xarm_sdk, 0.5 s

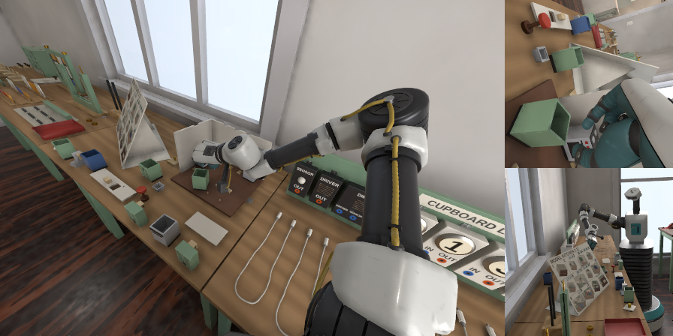R 574 -324 126, 48 -33 -81, 77 61 21, 11, tips 15 26 124, 16 61 125, 6 44 74, -10 40 66, -21 39 60. Base. Head -45 30. Camera 146 -69 503, 51 -61 -60, -70 -71 13
arm.set_servo_cartesian([574.4, -324.1, 125.8, 165.8, 33.4, 120.5])
arm.set_gripper_position(102)
arm.move_thumb(15.2, 26.2, 124.0)
arm.move_index(15.9, 61.5, 125.1)
arm.move_middle(5.8, 43.9, 74.2)
arm.move_ring(-9.8, 40.0, 65.8)
arm.move_little(-21.1, 38.9, 59.6)
base.move(0.0, 0.0, 0.0)
head.move(-45.1, 30.0)

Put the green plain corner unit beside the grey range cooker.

arm.set_servo_cartesian([575.6, -323.9, 97.1, 165.8, 33.4, 120.5])
arm.set_gripper_position(82)
arm.move_thumb(15.4, 29.8, 124.4)
arm.move_index(15.5, 63.7, 125.0)
arm.move_middle(6.8, 43.9, 74.3)
arm.move_ring(-9.8, 40.0, 66.7)
arm.move_little(-21.2, 39.0, 59.9)
base.move(0.0, 0.1, 0.0)
